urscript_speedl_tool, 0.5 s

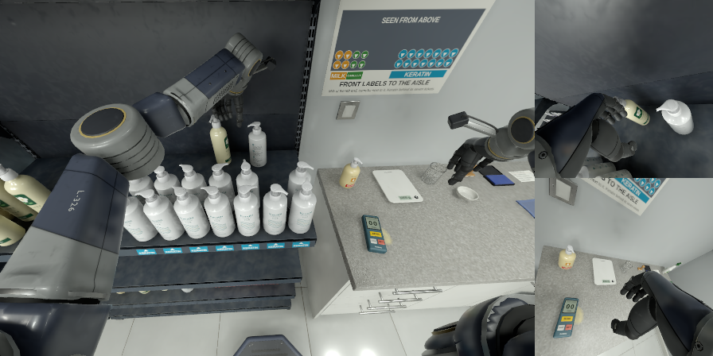R 494 375 375, 0 100 0, 57 0 82, 49, tips 15 15 124, 21 79 125, 4 79 125, -12 78 121, -28 80 109. L -112 341 593, 0 100 -1, 61 -1 -79, 49, tips 15 -15 124, 21 -79 125, 4 -79 125, -13 -79 122, -28 -80 109. Base. Camera 595, 0 72 69, 100 0 0

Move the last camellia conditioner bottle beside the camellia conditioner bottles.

speedl(in_tool([0.001, -0.002, -0.001, 0.00, 0.00, 0.00]), a=5) # right
rq_move(126) # right
set_thumb([0.000, 0.000, 0.000]) # right
set_index([0.000, 0.000, 0.000]) # right
set_middle([0.000, 0.000, 0.000]) # right
set_ring([0.000, 0.000, 0.000]) # right
set_little([0.000, 0.000, 0.000]) # right
speedl(in_tool([-0.001, -0.001, -0.001, -0.01, 0.00, 0.00]), a=5) # left
rq_move(126) # left
set_thumb([0.000, 0.000, 0.000]) # left
set_index([0.000, 0.000, 0.000]) # left
set_middle([0.000, 0.000, 0.000]) # left
set_ring([0.000, 0.000, 0.000]) # left
set_little([0.000, 0.000, 0.000]) # left
set_base([0.150, 0.159, 0.000])
